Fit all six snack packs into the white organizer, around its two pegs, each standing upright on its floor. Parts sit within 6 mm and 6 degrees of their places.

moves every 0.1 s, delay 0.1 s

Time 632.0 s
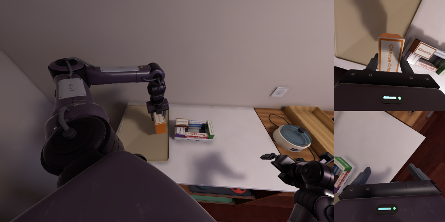C547 R614642295523590538561517423110e548630212 L490646368500600500595500530056e423558338 E547547

L552494500500471500500
L551498497500471500500e550494518
L552497498500470499500e550492514
L552497499500470499500e552490510
L551497499500471500500e554490506
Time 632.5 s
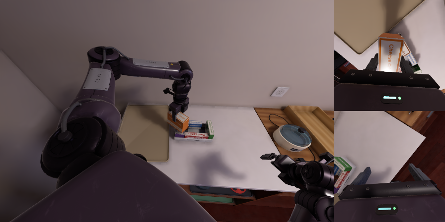C547 R614642295523590538561517423110e548630212 L519645368500600499564500576056e448553349 E547547

L551497499501471500500e555495502
L550497499501471500500e554495498
L544498498500475500500
L535499499500480499500
L523501498501486499500
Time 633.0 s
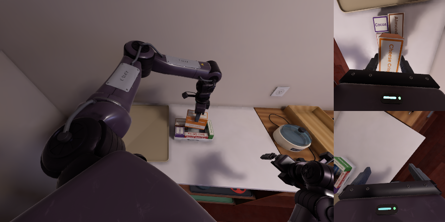C547 R614642295523590538561517423110e547630212 L545644368500600500519501598056e476550349 E547547

L514501498501491499500
L506501499500496500500
hold
hold
hold
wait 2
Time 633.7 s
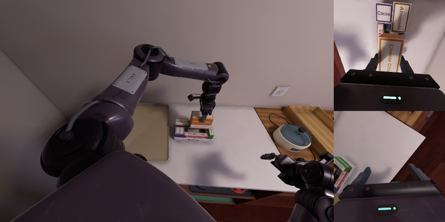C547 R614642295523590538561517423110e547630212 L550645368500600500507500600056e483552348 E547547

hold
L499498498
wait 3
L499500498
L498502498
L498504498500499500500
L499503499
L500503499
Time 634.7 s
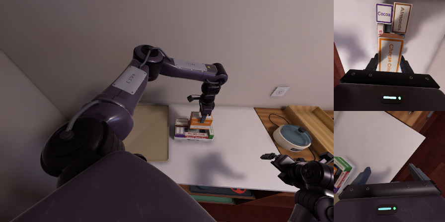C547 R614641295523590538561517423110e547630212 L550646368500600500506500600056e482552348 E547547

L500504498
L499504498
L499504498
L499504498
L500504498
